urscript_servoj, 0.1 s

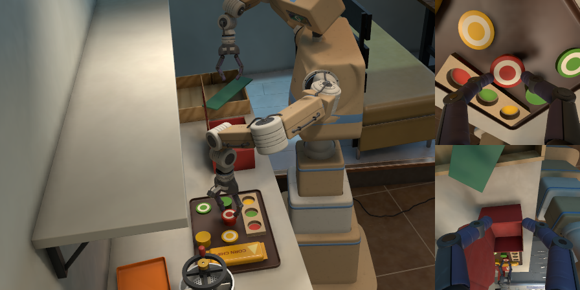R joints 131 54 -124 113 -62 31 -28, 361 -282 1040, 0 35 -94, -100 1 0, 42, tips 0 -30 146, 0 29 146. L joints 103 57 -121 105 -69 1 -79, 354 401 879, 0 0 -100, 82 -57 0, 38, tips 0 27 146, 0 -27 146. Torso joints 522. Base. Camera 206 1691 2049, 10 -82 -57, -99 -6 -9
servoj([2.2895, 0.9493, -2.1723, 1.9764, -1.0783, 0.5387, -0.4861]) # right
rq_move(169) # right
set_thumb([0.000, -0.030, 0.146]) # right
set_index([0.000, 0.029, 0.146]) # right
servoj([1.7975, 0.9986, -2.1032, 1.8380, -1.2002, 0.0112, -1.3706]) # left
rq_move(178) # left
set_thumb([0.000, 0.027, 0.146]) # left
set_index([0.000, -0.027, 0.146]) # left
set_torso([0.522])
set_base([0.000, 0.000, 0.0000])

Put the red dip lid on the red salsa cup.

rq_move(168) # right
set_thumb([0.000, -0.030, 0.147]) # right
servoj([1.7935, 0.9982, -2.1040, 1.8345, -1.1968, 0.0094, -1.3734]) # left
rq_move(192) # left
set_thumb([0.000, 0.025, 0.146]) # left
set_index([0.000, -0.024, 0.146]) # left
set_base([0.000, 0.000, -0.0001])
